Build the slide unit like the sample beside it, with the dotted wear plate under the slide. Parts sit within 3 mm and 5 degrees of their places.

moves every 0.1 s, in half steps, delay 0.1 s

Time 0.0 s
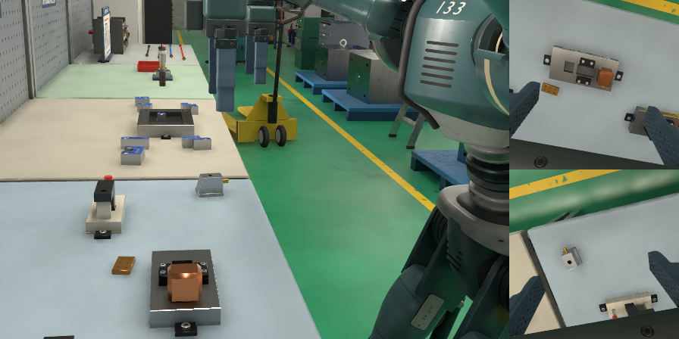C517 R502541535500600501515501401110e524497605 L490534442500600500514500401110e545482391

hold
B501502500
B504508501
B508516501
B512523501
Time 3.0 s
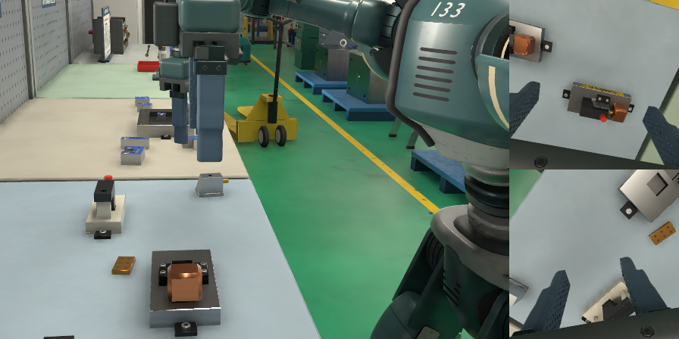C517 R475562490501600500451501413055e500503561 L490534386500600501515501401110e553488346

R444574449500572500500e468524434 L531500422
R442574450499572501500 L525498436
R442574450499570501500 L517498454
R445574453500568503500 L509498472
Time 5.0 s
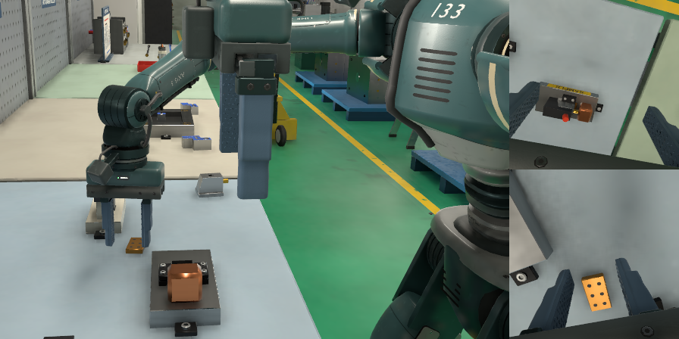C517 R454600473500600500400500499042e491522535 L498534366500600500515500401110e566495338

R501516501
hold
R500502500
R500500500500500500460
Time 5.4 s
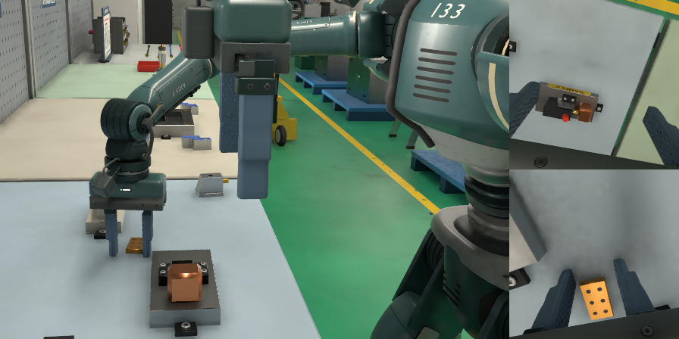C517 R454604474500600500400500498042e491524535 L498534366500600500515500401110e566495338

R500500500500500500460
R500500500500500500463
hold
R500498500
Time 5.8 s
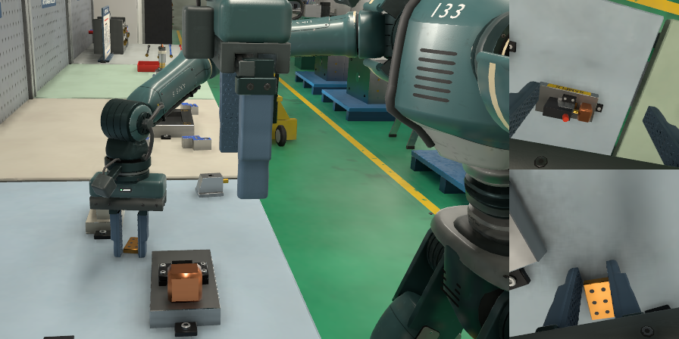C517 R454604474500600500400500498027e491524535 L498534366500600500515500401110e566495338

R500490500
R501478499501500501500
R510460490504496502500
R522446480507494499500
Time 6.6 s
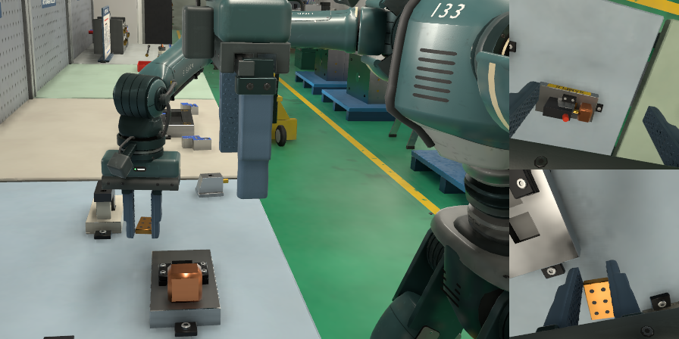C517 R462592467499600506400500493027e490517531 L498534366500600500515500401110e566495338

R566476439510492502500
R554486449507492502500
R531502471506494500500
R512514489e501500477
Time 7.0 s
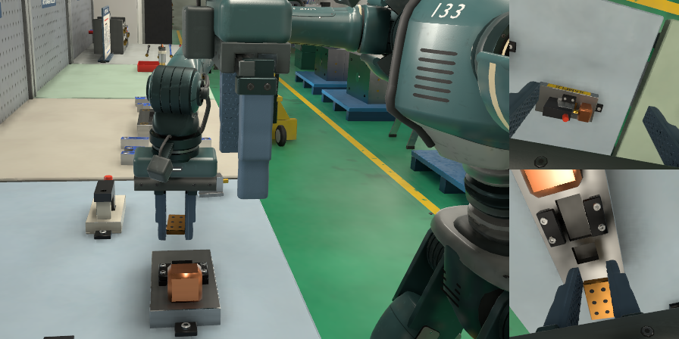C517 R476587454498599512401499487027e490514519 L498534365500600500515500401110e566495338

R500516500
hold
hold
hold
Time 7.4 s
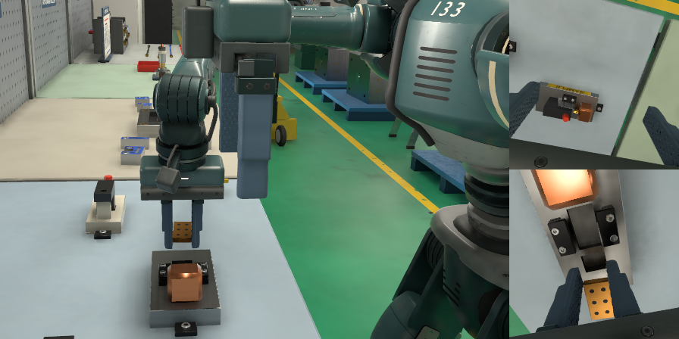C517 R477590453498599514401500486027e490514517 L498534366500600500515500401110e566495338

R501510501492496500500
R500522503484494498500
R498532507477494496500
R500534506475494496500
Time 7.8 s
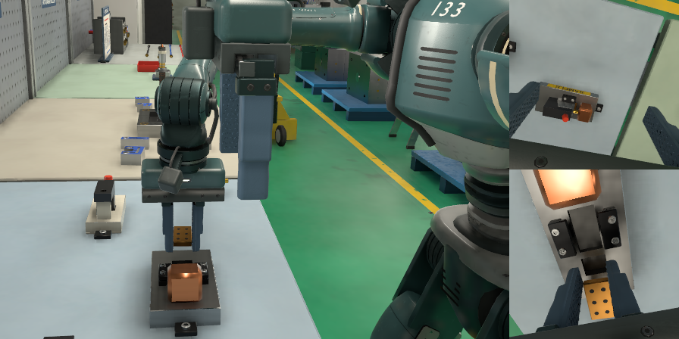C517 R477592453498600508401500484027e490516520 L498534365500600500515500401110e566495338

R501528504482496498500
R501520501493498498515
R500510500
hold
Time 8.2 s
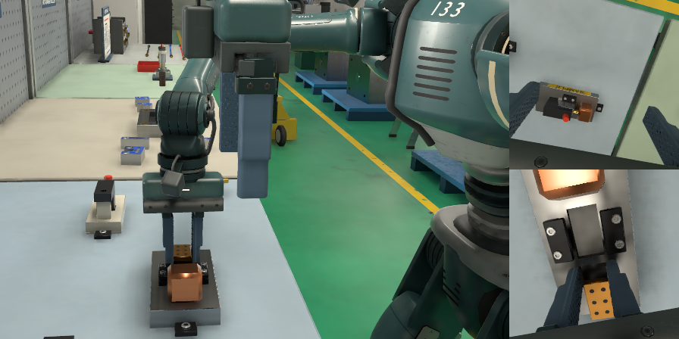C517 R478598454501600496402500481028e490520527 L498534366500600500515500401110e566495338

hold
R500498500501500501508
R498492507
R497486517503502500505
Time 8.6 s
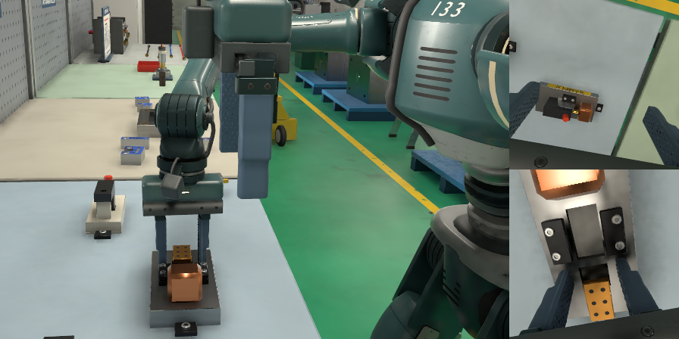C517 R477598454501600496402500481050e490520527 L498534366500600500515500401110e566495338

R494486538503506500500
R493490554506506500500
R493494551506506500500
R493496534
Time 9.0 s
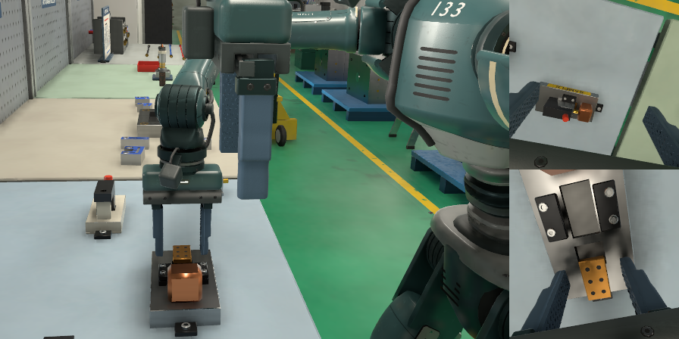C517 R476596461500600498401500483055e490518532 L498534366500600500515500401110e566495338

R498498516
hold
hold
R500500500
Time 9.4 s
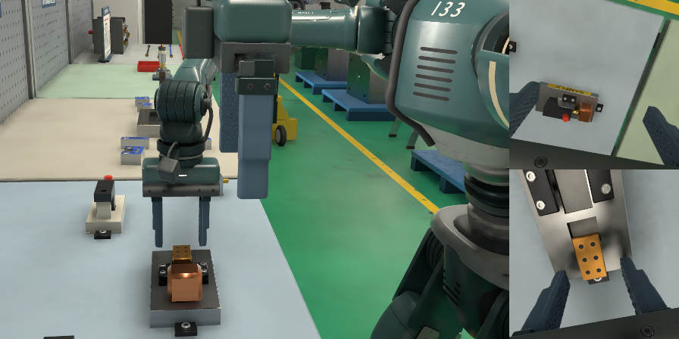C517 R476595465500600500401500485055e491517536 L498534366500600500515500401110e566495338

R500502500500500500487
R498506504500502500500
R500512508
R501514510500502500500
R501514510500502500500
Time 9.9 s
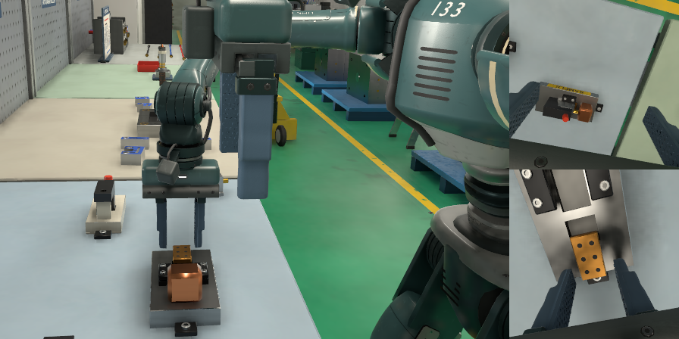C517 R475596466500600500401500486042e491518536 L498534366500600500515500401110e566495338

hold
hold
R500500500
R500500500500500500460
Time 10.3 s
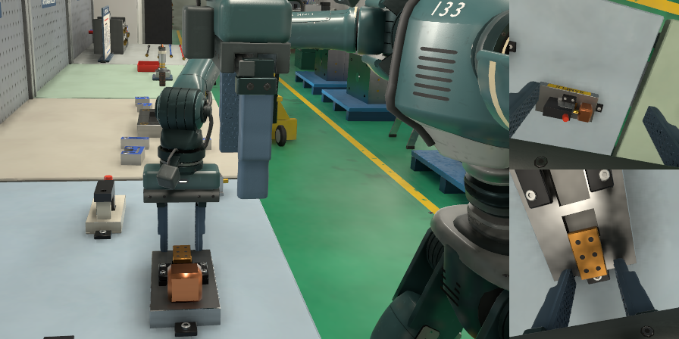C517 R476598467500600500401500487042e491519537 L498534366500600500515500401110e566495338

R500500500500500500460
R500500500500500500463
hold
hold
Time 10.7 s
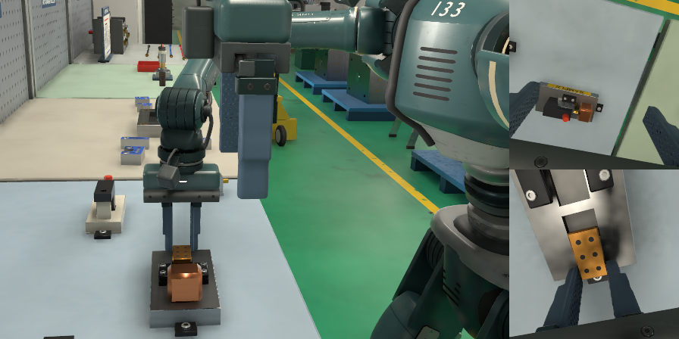C517 R476598467500600500401500487027e491519537 L498534366500600500515500401110e566495338

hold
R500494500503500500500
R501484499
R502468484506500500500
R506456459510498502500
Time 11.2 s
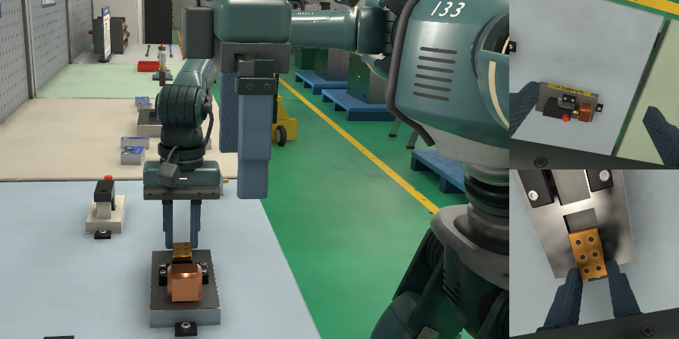C517 R476596467500600501401500487027e491518537 L498534366500600500515500401110e566495338

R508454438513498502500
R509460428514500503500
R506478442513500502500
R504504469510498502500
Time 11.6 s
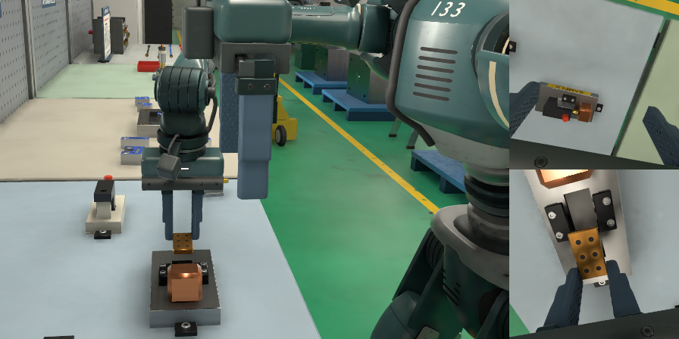C517 R477587455498599511401500486027e490514523 L498534365500600500515500401110e566495338

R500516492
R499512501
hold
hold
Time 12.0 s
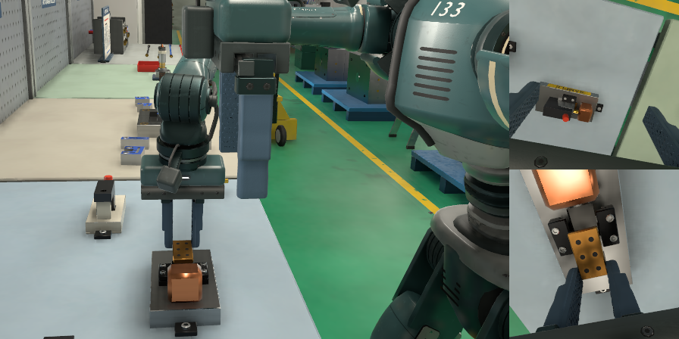C517 R477589453497599514401500485027e490514517 L498534366500600500515500401110e566495338

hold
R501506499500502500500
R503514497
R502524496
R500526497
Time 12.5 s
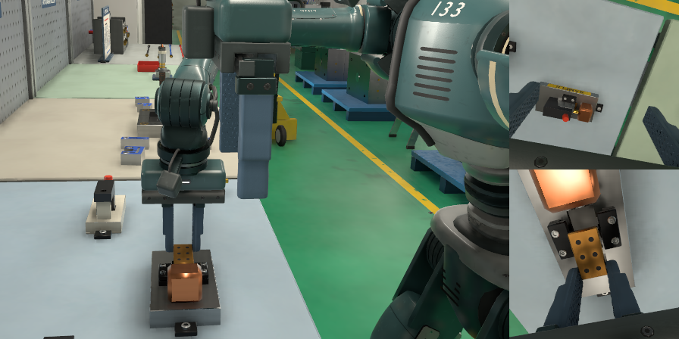C517 R478591452498599514401500486027e490515516 L498534366500600500515500401110e566495338

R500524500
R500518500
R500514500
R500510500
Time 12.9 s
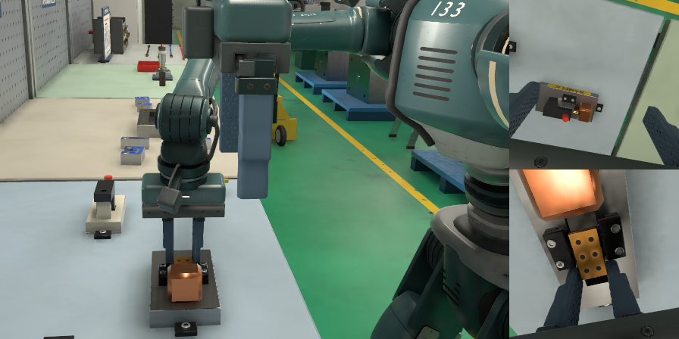C517 R478596452498599514401500486027e490518515 L498534366500600500515500401110e566495338

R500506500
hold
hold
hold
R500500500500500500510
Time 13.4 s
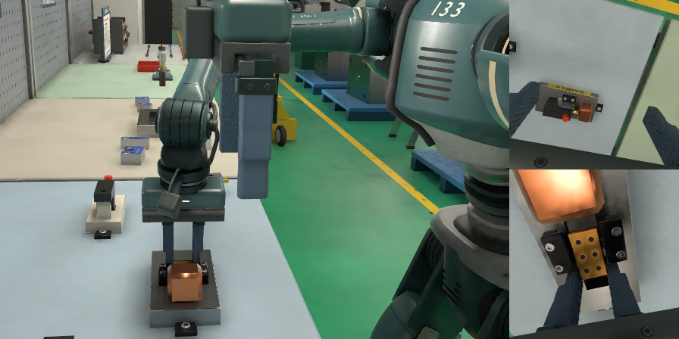C517 R478597452498599514401500486027e490519515 L498534366500600500515500401110e566495338

hold
hold
hold
R498500504496500498500
R498500513489500497500
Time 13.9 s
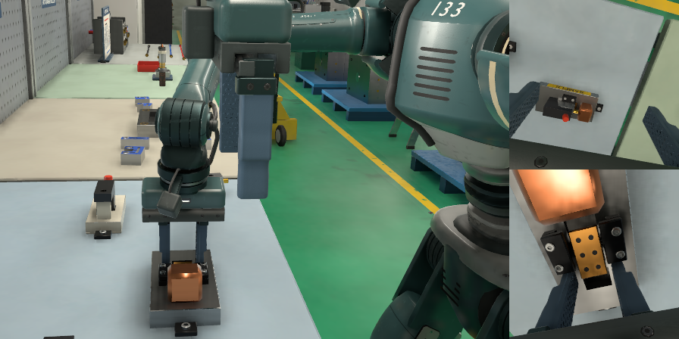C517 R478597452498599514401500486037e490519515 L498534366500600500515500401110e566495338

R497502520483500497500
R497502520482500498500
R498500516484500498500
hold
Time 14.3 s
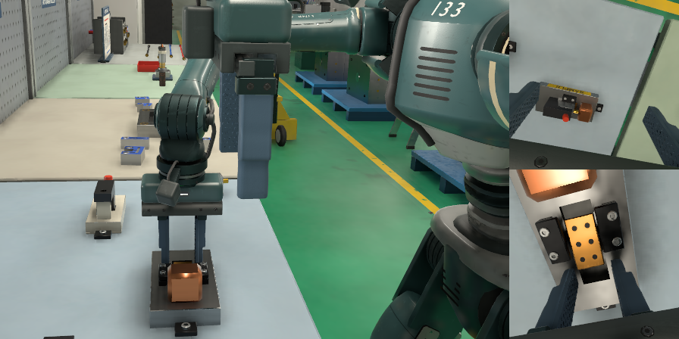C517 R477597455499600504401500486037e490520524 L498534366500600500515500401110e566495338

hold
hold
R500500500500500500477
hold
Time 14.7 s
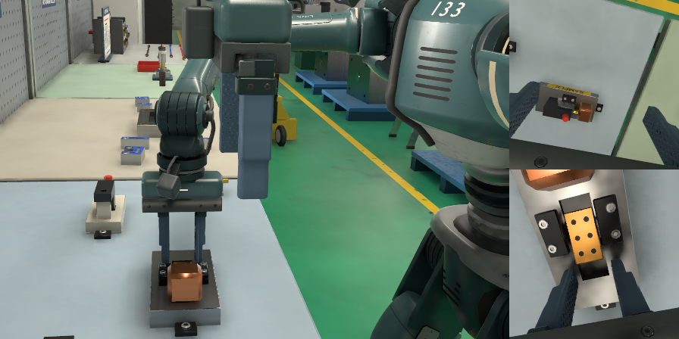C517 R477597456500600500401500486037e490520527 L498534365500600500515500401110e566495338

hold
hold
hold
hold
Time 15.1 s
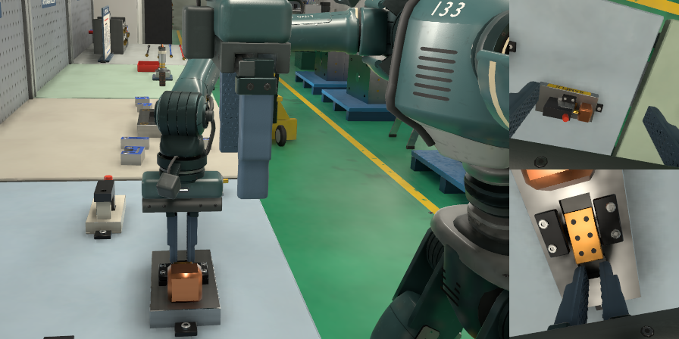C517 R477597456500600500401500486014e490520527 L498534366500600500515500401110e566495338

R500500497
R502502490
R502502484
R502500482
R502498484
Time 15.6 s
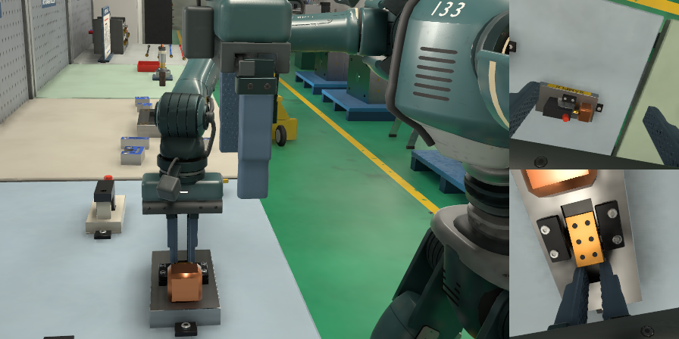C517 R477598454500600500401500486014e490520525 L498534366500600500515500401110e566495338

R502500487
R500498494
R498496504
R497490511
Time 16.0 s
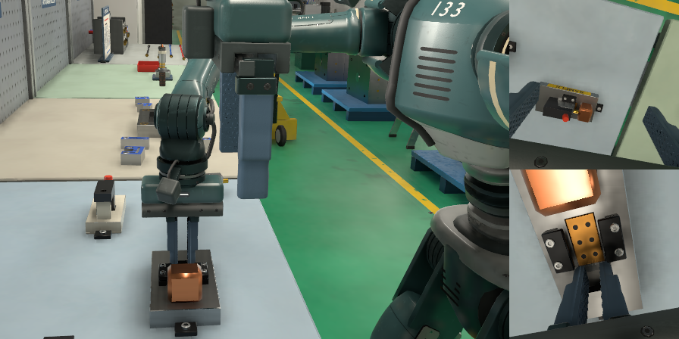C517 R478597452500600500401500486014e490520523 L498534366500600500515500401110e566495338

R498484510
R500484506
hold
hold
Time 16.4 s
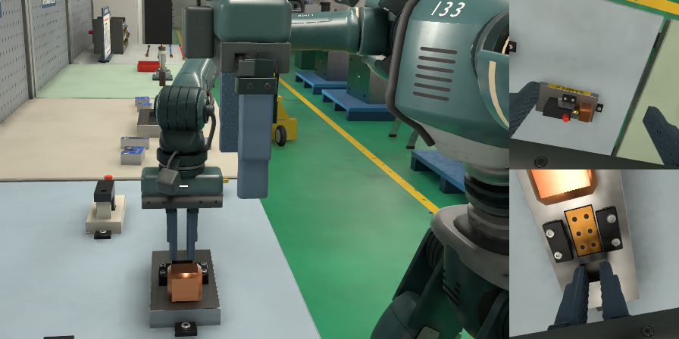C517 R477595454500600500401500486014e490519525 L498534366500600500515500401110e566495338

hold
R501492504500494500500
R502484514500486500540e500482514
R502484540500474500540
R505492567500466500540
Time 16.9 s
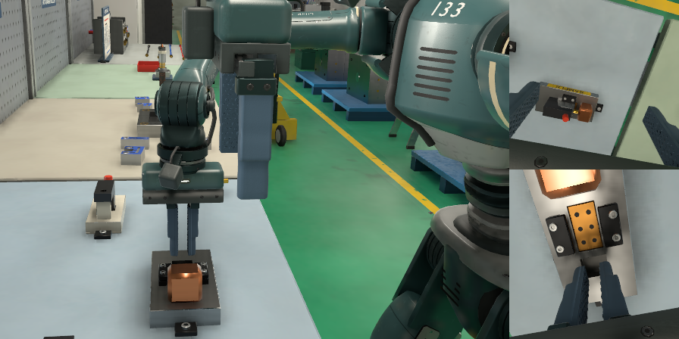C517 R477593455500600500402500481017e490517526 L498534365500600500515500401110e566495338

R504496592500458500534
R506498606500452500500
R508500611500448500500
R509500612500448500500
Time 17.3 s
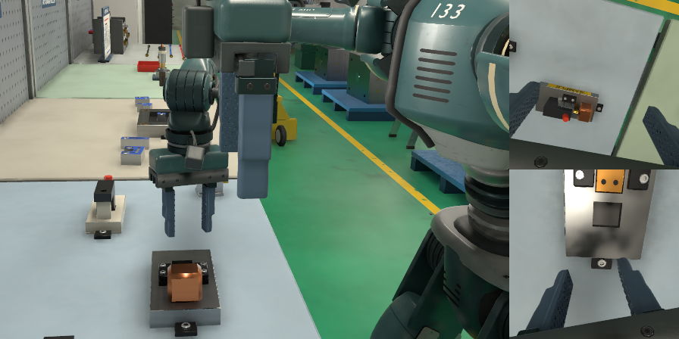C517 R478592472500600500411500454053e492515543 L498534366500600500515500401110e566495338

R508500611503448500500e542486595
R506500612503448500500
R508500611501448499500
R508500613501448499500
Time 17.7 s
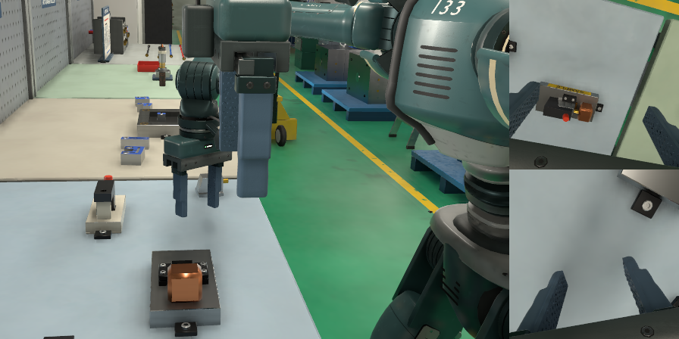C517 R480591495499600500434500425060e501513564 L498533366500600500515500401110e566494338

R506498612500448500500
R509498612500448500500
R509500612501448501500
R508500611503446500500
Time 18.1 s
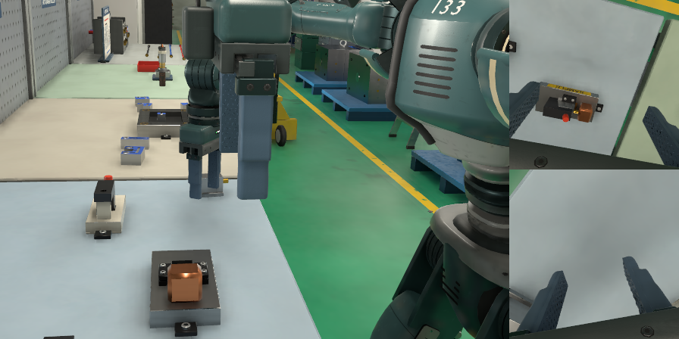C517 R481591518500600499466499406060e516513582 L498534366500600500515500401110e566494338

R506500612501446499500
R506498609501448499500
R507498601501454501500
R506500582501460501500
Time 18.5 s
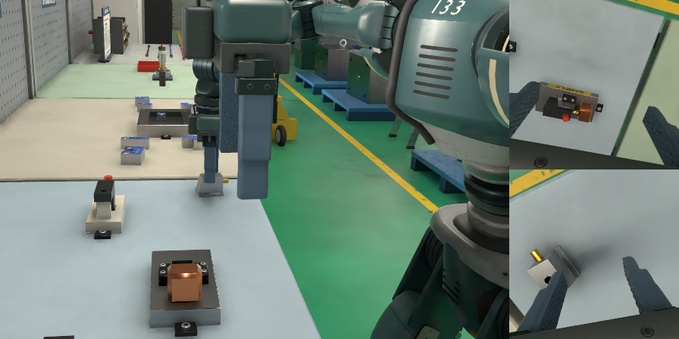C517 R482591541500600500502500400060e533514593 L498534366500600500515500401110e566494338

R504510551500470500500
R501518521501480499500
R500514506
hold
